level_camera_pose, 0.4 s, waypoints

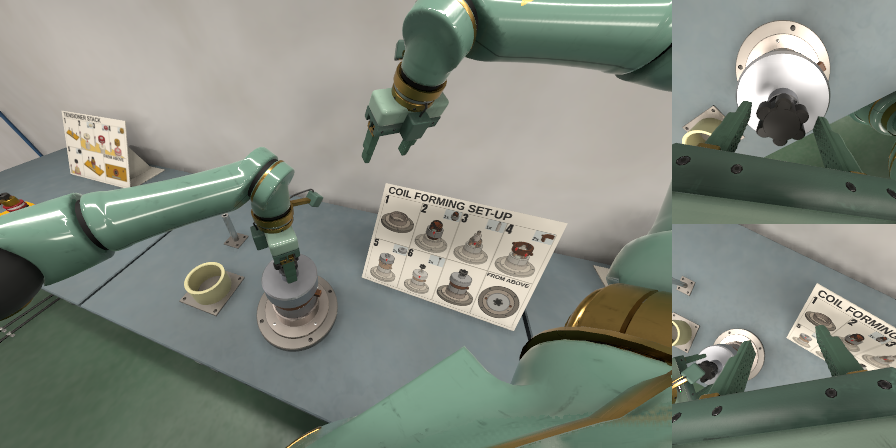R 97 201 412, -11 91 40, 94 -3 33, 70. L -108 394 290, 0 100 0, 42 0 -91, 72. Base. Camera 617, 0 69 72, 100 0 0
R524550353489591540594497533070 L473599323500600500542500409072 B500500500

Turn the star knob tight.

L473599323500600500552500415045
